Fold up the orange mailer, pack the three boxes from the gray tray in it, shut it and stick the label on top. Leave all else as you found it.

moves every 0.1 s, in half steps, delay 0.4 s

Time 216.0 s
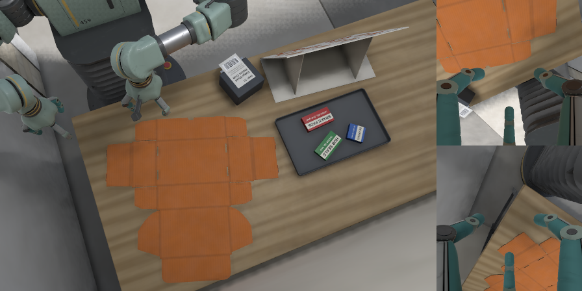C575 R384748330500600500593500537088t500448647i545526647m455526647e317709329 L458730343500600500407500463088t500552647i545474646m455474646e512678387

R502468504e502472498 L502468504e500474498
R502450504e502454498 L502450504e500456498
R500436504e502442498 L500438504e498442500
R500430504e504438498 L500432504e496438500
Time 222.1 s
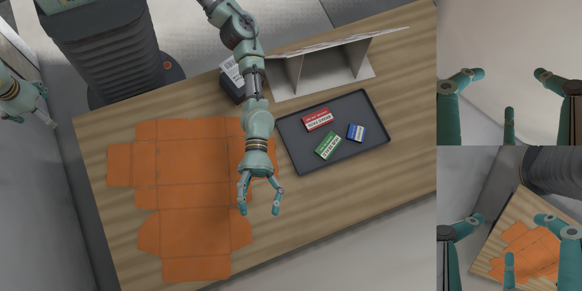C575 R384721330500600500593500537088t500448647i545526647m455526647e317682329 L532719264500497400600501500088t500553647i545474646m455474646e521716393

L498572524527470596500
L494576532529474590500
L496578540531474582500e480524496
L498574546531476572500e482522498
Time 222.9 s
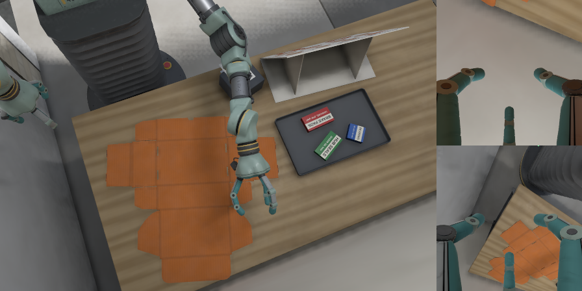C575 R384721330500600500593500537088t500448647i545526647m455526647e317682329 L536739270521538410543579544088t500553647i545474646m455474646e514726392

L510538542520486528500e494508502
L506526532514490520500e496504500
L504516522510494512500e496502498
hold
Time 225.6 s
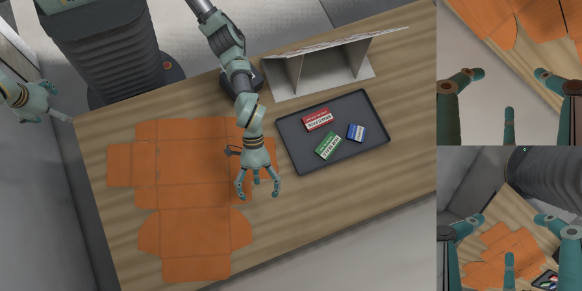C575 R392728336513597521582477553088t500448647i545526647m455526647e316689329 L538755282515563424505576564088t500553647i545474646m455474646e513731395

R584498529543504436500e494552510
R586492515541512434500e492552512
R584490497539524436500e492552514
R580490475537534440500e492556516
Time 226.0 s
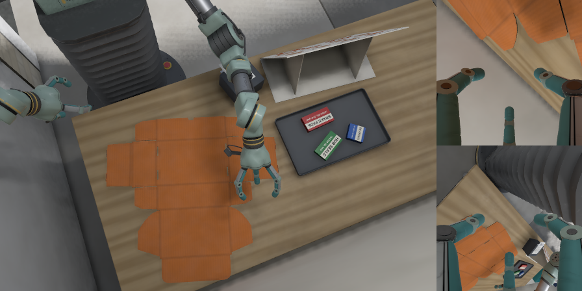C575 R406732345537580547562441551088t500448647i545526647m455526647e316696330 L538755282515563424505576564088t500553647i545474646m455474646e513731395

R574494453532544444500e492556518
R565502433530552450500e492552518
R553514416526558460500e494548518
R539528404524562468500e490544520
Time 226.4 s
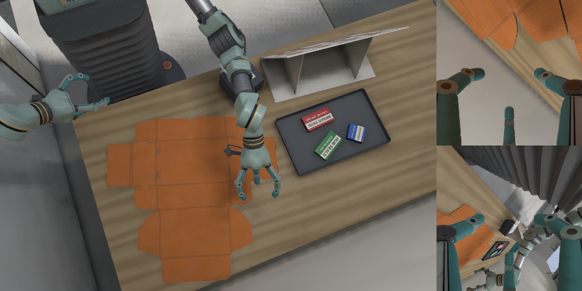C575 R419731347562554557542416533088t500448647i545526647m455526647e314704332 L538754282515563424505576564088t500553647i545474646m455474646e513731395

R525540400522564478500e492542520
R511554398518564486500e492540520
R499562402516560494500e492538520
R489568410514556500500e494534518
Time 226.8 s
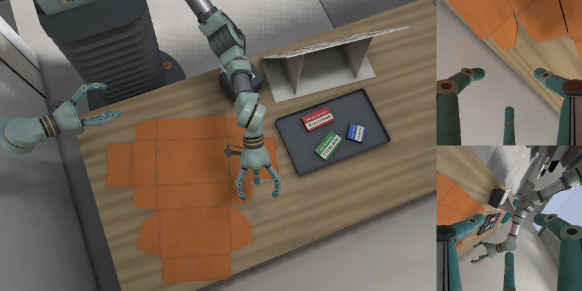C575 R430730336587525543524403508088t500448647i545526647m455526647e313712335 L538755282515563424505576564088t500553647i545474646m455474646e513731395

R481570420512550504500e494528516
R479566434510542506500e496524514
R478558448508534508500e498520510
R480546460506528508500e498514508
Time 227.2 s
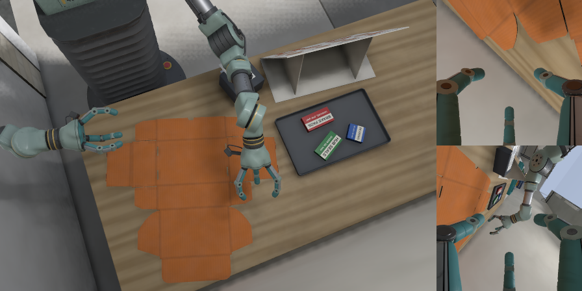C575 R433739318598514513516402491088t500448647i545526647m455526647e311717338 L538755282515563424505576564088t500553647i545474646m455474646e513731395

R484532474506520506500e500510504
R490518486e502506502
Re506504498
hold
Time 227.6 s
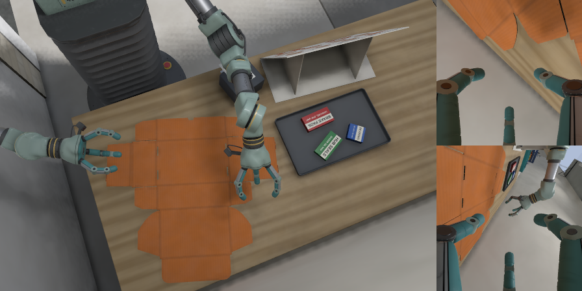C575 R430750306598518491516403482088t500448647i545526647m455526647e310721341 L538755282515563424505576564088t500553647i545474646m455474646e513731395

hold
hold
hold
R502494500498502500500
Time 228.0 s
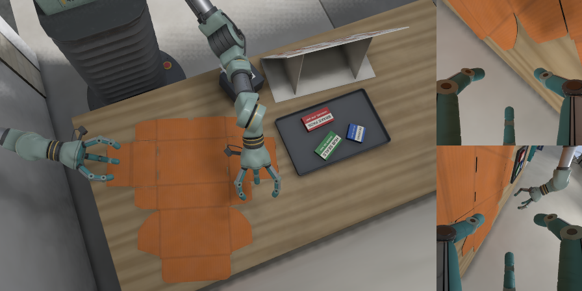C575 R428753303597520485516404478088t500448647i545526647m455526647e310721341 L538754282515563424505576564088t500553647i545474646m455474646e513731395

R506490492496504498500
R514482480494508496500
R522476468492512496500
R528466454490516494500
R534458442486522494500
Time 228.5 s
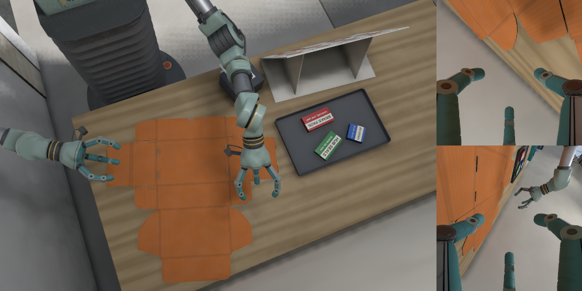C575 R428753302597519484516403479088t500448647i545526647m455526647e310721341 L538754282515563424505576564088t500553647i545474646m455474646e513731395

R539454432486526494500
R541452426486530496500e554516478
R543454422488532500500e560518479
R543458422492534504500e568520479
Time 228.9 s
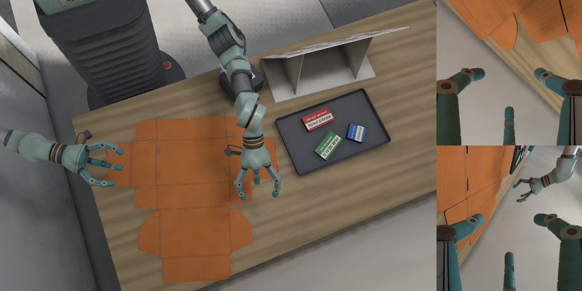C575 R432749296596516476512402483088t500448647i545526647m455526647e314723340 L538755282515563424505576564088t500553647i545474646m455474646e513731395

R545466426496532510500e574522481
R545474436500528514500e578522483
R548484450504522520500e584522483
R552494466510516524500e586520485
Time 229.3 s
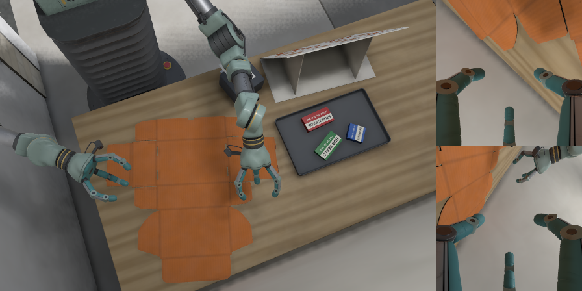C575 R439741282590512459508401488088t500448647i545526647m455526647e322726337 L538755282515563424505576564088t500553647i545474646m455474646e513731395

R556500484514508526500e590520487
R548510498516500530500e584518493
R526522506514496536500e568520499
R500534510512494542500e552520504
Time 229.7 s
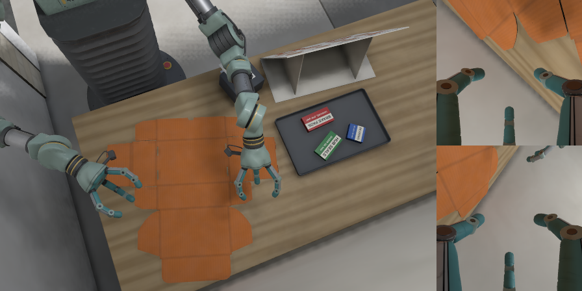C575 R448739272581523447517403485088t500448647i545526647m455526647e335730334 L538755282515563424505576564088t500553647i545474646m455474646e513731395

R484540516510490544500e542522506
R476540522508486544500e538522508
R474538528508480540500e534522510
R476532532508476536500e532518510
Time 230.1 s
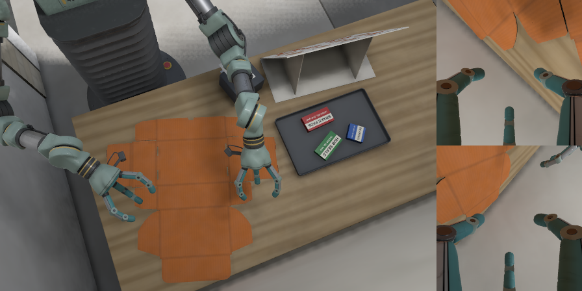C575 R452742272577540450534408479088t500448647i545526647m455526647e346733334 L538755282515563424505576564088t500553647i545474646m455474646e513731395

R476530534508474532500e530516508
R480524534506474528500e528514508
R480520532506476524500e526512506
R484514528504478520500e522510506
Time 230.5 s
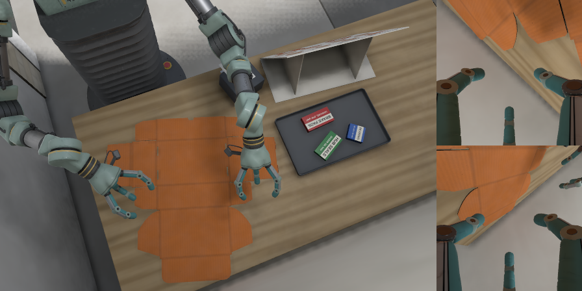C575 R448750275569559459556420479088t500448647i545526647m455526647e350737336 L538755282515563424505576564088t500553647i545474646m455474646e513731395

R486510524504480514500e520508504
R488506518502484510500e514506504
R492502514e512502502
R496500508500494504500e508500500
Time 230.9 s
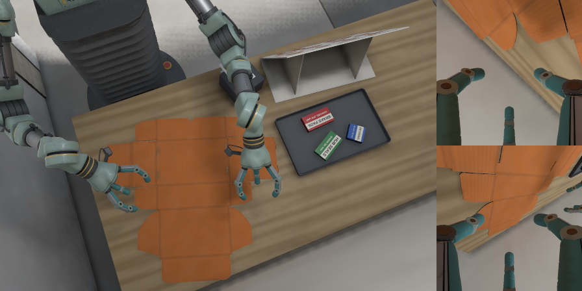C575 R445754281565570470569429486088t500448647i545526647m455526647e353739337 L538755282515563424505576564088t500553647i545474646m455474646e513731395

hold
hold
hold
hold
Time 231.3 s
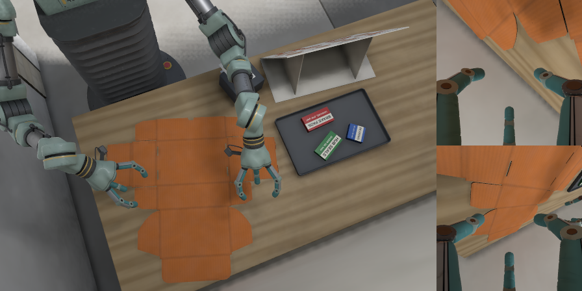C575 R443755283564573475573433490088t500448647i545526647m455526647e355740338 L538754282515563424505576564088t500553647i545474646m455474646e513731395

hold
hold
R496496502
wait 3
R496532504 L498532506
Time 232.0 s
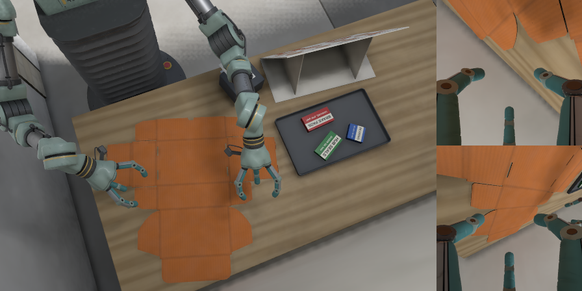C575 R443755283564573476574433491088t500448647i545526647m455526647e355740337 L538755282515563424505576564088t500553647i545474646m455474646e513731395

R494568504 L498566508
R494598506 L498596510
R494602506 L498598508
R494584506 L498582508
R496560506 L496558508
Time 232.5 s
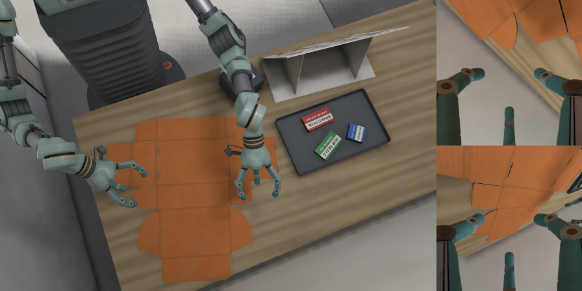C575 R443758283564573476574433491088t500448647i545526647m455526647e354742339 L538757283515563424505576564088t500553647i545474646m455474646e512733396

R498532512 L490530514
R498512518 L482512520
R488502516 L468502530500504500500
R476500510500502500500t500498500 L456502538502508500500
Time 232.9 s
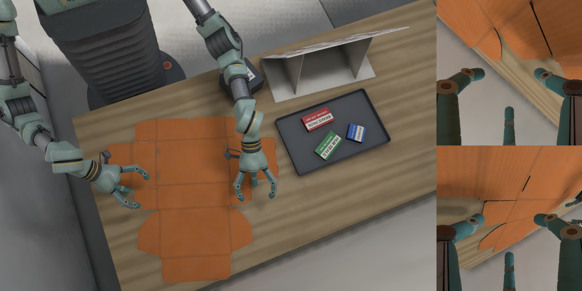C575 R442773284564573476574433491088t500448647i545526647m455526647e354748344 L538772283515563424505576564088t500553647i545474646m455474646e510737397

R460500496t500497500 L444500544504514502500
R450500486t500496500e474498502 L434500547506518502500t500504499
R442500480500502500500t500495500e472496500 L426500549508522502500
R438500477502502502500t500495500e470494500 L420500553508524500500t500505499
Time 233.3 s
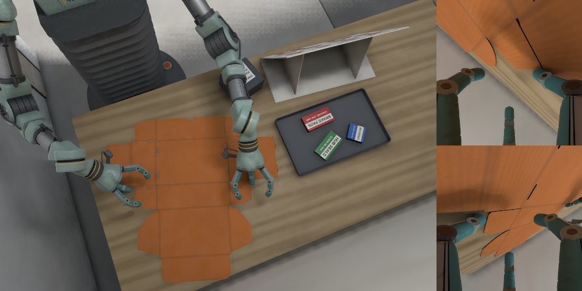C575 R442776286564573476574433491087t500450647i545526647m455526647e352750346 L535775286514563424506576564087t500550647i545474646m455474646e510741401

R436500477t500494500 L416500553508526500500t500505500
R436500477500502502500t500494500 L416502555508526500500
R438500477t500493500 L416502553508524502500t500504501
R444500480500504500500 L420502551506522502500
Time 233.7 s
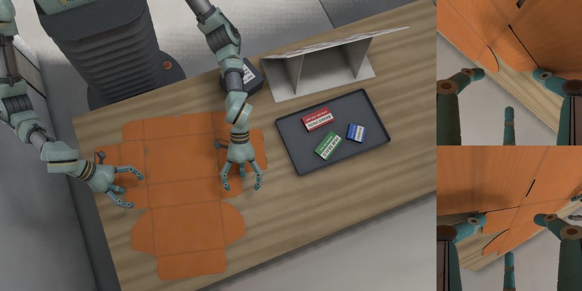C575 R434776283563573475573433490087t500450646i545526647m455526647e347749346 L525775294507565425512574566087t500551646i545474646m455474646e512746408

R450502484t500493500 L426502547506520502500t500504501
R458502488 L436502539506518502500
R470502492 L456502528t500505500
Rt500492501 L476502516
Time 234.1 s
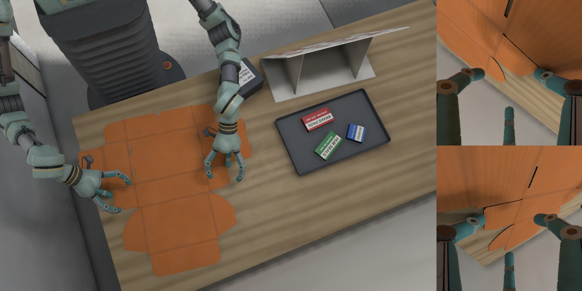C575 R424776280563574475574434489087t500449646i545526647m455526647e341748346 L511775302497568427521572566088t500552646i545474646m455474646e513749415

hold
R494502500500500502500 Lt500506500
Rt500491500
R496502500
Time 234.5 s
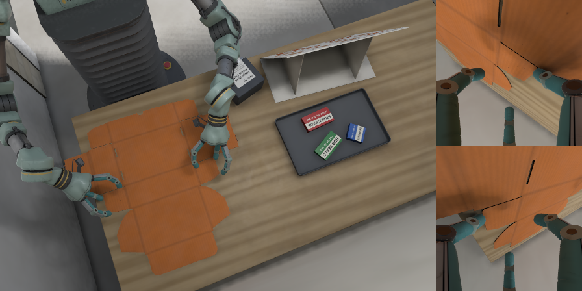C575 R419776278562574474574433488087t500449646i545526647m455526647e338747346 L502775308490570430527570566087t500551647i545474646m455474646e514750418

L498502502500500500500
R496502500t500490500 Lt500507500
hold
Rt500490499 B496500500
L498502502 B485501500
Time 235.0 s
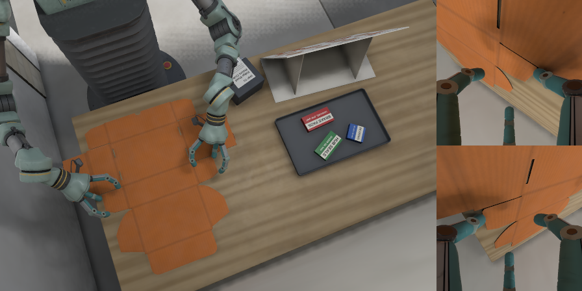C575 R418776277562574474574434488088t500449647i545526647m455526647e337747346 L501775308490570430527570566088t500551646i545474646m455474646e514750418

B469501500
Lt500510500 B455502500
Rt500487500 B447502500
Lt500511500 B445502499
B450502499
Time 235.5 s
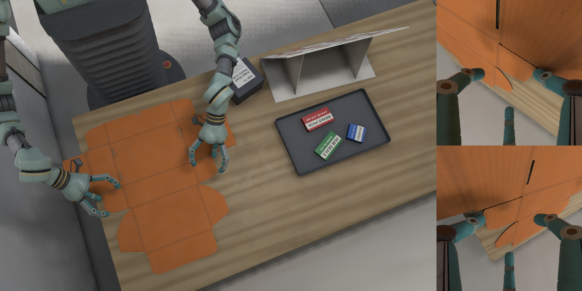C575 R417776281562574474574434488087t500450646i545526647m455526647e335746351 L500776312490571430527570566086t500549646i545474646m455474646e512750424

B461502500
Rt500495500 Lt500504500 B475501500
Rt500496500 Lt500504501
Rt500497501 Lt500504501
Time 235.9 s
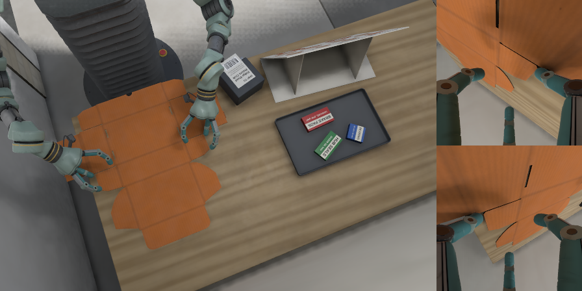C575 R408775303562574473574434488091t500444646i545526647m455526647e327747373 L492775334490570429528570566090t500555646i545474646m455474646e504750445

Rt500497501
Rt500497501 Lt500504500
Rt500496500
hold
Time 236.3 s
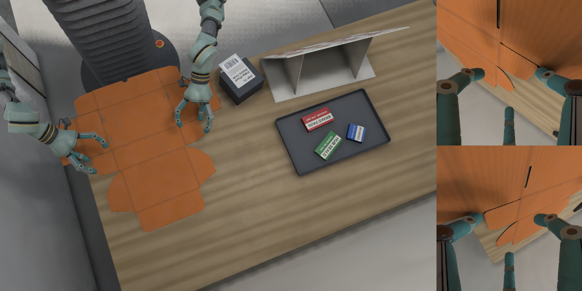C575 R406775311562574473574434488091t500444646i545526647m455526647e326746379 L489775342490570430528570566089t500554647i545474646m455474646e502749450

hold
hold
R498498518500500500500 L498498516500500500500
R498498536 L494498530t500506500
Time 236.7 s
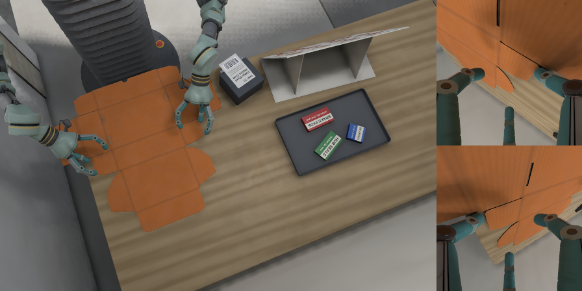C575 R406776310561575474575435488089t500447647i545526647m455526647e326746378 L489775341490571430528569567088t500552647i545474646m455474646e502749450

R496498550 L492498542
R496498554 L492498546
R494498546 L492498538
R496496532t500497500 L494498528
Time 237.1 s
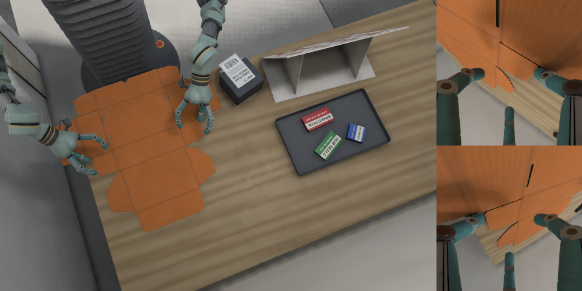C575 R405776312561575474575435488089t500447647i545526647m455526647e324747379 L489775342490571430528569566088t500552647i545474646m455474646e502750452

R498486516 L496486514
R500472504 L500472502
R502458498t500500501 L502458496
R502454494t500503500 L504452494t500497500
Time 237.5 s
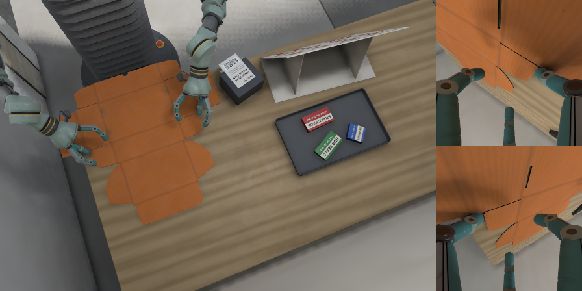C575 R404775319561575473575435488090t500446647i545526647m455526647e320749382 L488775348490571430528569566089t500554647i545474646m455474646e504751457

R502464496 L502464498t500495500
Rt500503500
hold
Rt500501500
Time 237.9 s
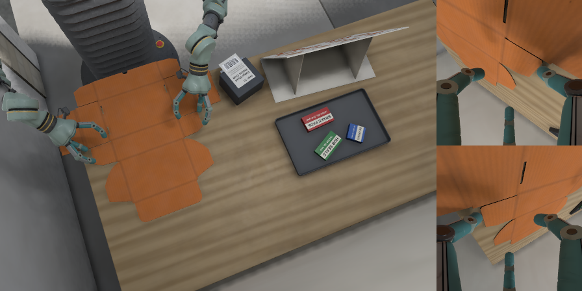C575 R405771319561575474575435488090t500445647i545526647m455526647e319746381 L488770348490571430528569566091t500557647i545474646m455474646e506749456

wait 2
R500492510520510492500t500491500i508504500m492504500 L474498516496522486500t500492500i492504500m507504500
R500488516540522482500t500483500i515508500m485508500 L448500532492546472500t500488500i490506500m510506500
R500482518556530476500t500482500i518510500m482510500 L426502545490564460500t500497500i498501500m502501500
R500480518562532475500t500485500 L416502551488570456500t500491498i488507498m512507498
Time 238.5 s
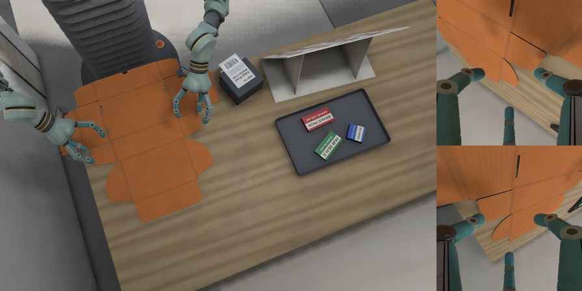C575 R405768318561575474575435488088t500448647i545526647m455526647e319745379 L488768348490571430528569566089t500553647i545474646m455474646e506748455

R500478514564534473500e504492492 L410500553488572454500t500497500i497502500m503502500e508498512
R498478510564534473500 L406502553488572454500t500489498i487507498m513507498e504498506
R496478504564534473500 L402502553488574454500t500500501i502499501m498499501e502498498
R494480500562532473500t500501500 L400502555490574454500e500496490
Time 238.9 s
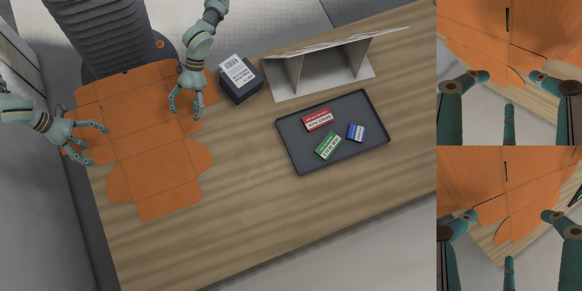C575 R405767321565574483566434465124t500430647i561535647m439535647e319743378 L480768352484570431553565554073t500545647i539478646m461478646e508747458

R490480494562534473500 L396500557490574454500m495497501
R488480492564534473500 L393500559490572454500
R486482488564534473500 L389500563488572456500
R484484484564534473500 L387502565488572456500
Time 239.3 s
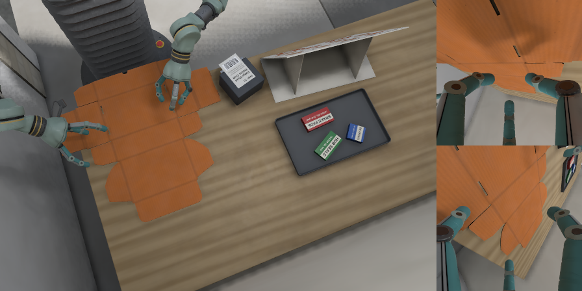C575 R405764322574567495547444432133t500424647i564537647m436537647e318742377 L464769361475572435584549522057t500538646i531482646m469482646e509747459

R482486480562534473500 L387504569488574454500
R480490478562534473500 L389510569490572456500
R478494474562534473500 L401530563490564460500
R482500470562532473500 L420548553492550468500
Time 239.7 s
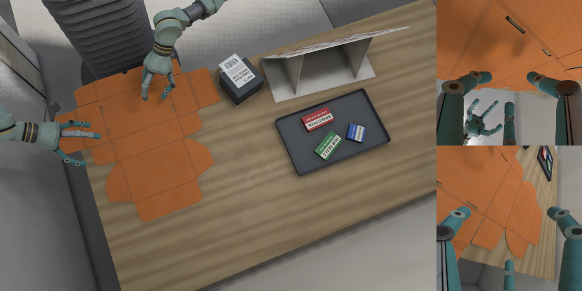C575 R404761321583556503524468408132t500425647i564537647m436537647e317742377 L447770370469575442595526482064t500540647i535480647m465480647e508746455

R498520464550526478500 L448544536496532480500
R514540460534518484500 L474528520e480518500
R518538470518510492500 L492518508e488514506
L500522504500502500500
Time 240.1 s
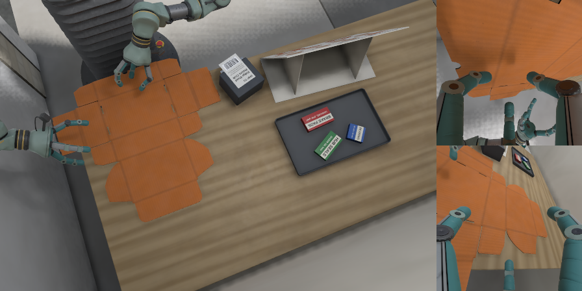C575 R401759316591541503503501400132t500425647i564537647m436537647e316742378 L429773381467580450584501446065t500540647i535480647m465480647e502748448

L502528502
L502532500
L500534500
L500532500
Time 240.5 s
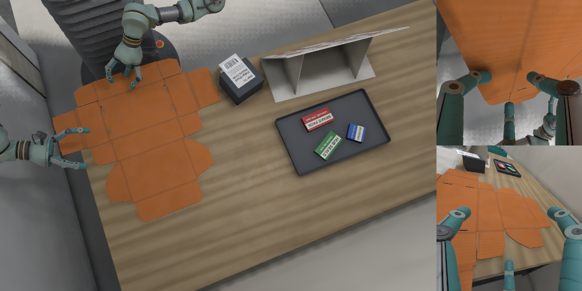C575 R402765310595532501494521402132t500425647i564537647m436537647e323743376 L424779384467582453578495438064t500540647i535480647m465480647e499751449

L500524500
hold
Lt500501500i501499500
hold
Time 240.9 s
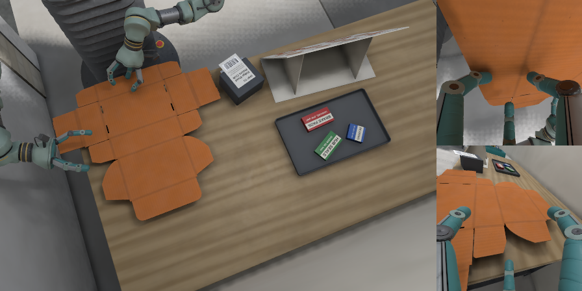C575 R402765310595532501494521402132t500425647i564537647m436537647e323743376 L424784384467582453578495438064t500540647i534481646m465480647e498753452

Lt500502500
hold
Lt500502501
hold
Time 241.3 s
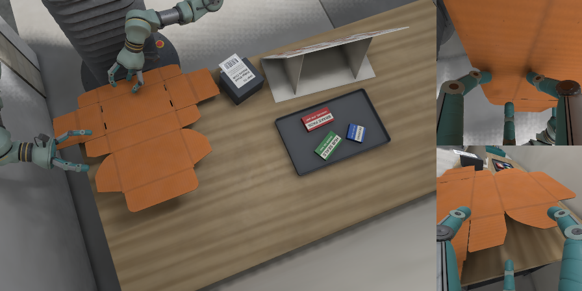C575 R402765310595532501494521402132t500425647i564537647m436537647e323743376 L424785383468581452578494438064t500540646i535480647m465480647e498754452

R502498502
Lt500502501
hold
Lt500503501
